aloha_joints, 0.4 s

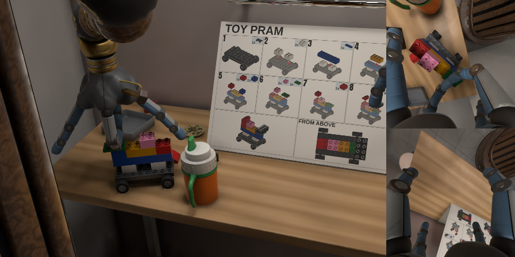R joints 70 38 -90 97 38 -95 -66, 603 -336 220, 0 0 -100, 0 100 0, 195, tips 0 -110 179, 109 0 179, 0 109 179, -109 0 179. L joints -78 49 136 109 -33 -72 -19, 396 252 97, 0 0 -100, -76 -65 0, 0, tips 0 6 159, 136 0 166, 0 -6 159, -132 0 169. Torso joints 627. Base. Camera -314 -594 716, 66 58 -48, 62 -78 -10
[-1.355, 0.849, 2.375, 1.895, -0.573, -1.264, -0.326, 0.00, 0.000, 0.006, 0.159, 0.136, 0.000, 0.166, 0.000, -0.006, 0.159, -0.132, 0.000, 0.169, 1.217, 0.655, -1.574, 1.687, 0.659, -1.660, -1.144, 1.00, 0.000, -0.110, 0.179, 0.109, 0.000, 0.179, 0.000, 0.109, 0.179, -0.109, 0.000, 0.179, 0.627, 0.000, 0.000, 0.000]

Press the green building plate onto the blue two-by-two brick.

[-1.355, 0.854, 2.372, 1.907, -0.578, -1.274, -0.329, 0.00, 0.000, 0.018, 0.160, 0.140, 0.000, 0.162, 0.000, -0.014, 0.158, -0.141, 0.000, 0.162, 1.218, 0.656, -1.574, 1.690, 0.660, -1.662, -1.143, 1.00, 0.000, -0.110, 0.179, 0.109, 0.000, 0.179, 0.000, 0.109, 0.179, -0.109, 0.000, 0.179, 0.626, 0.000, 0.000, 0.000]
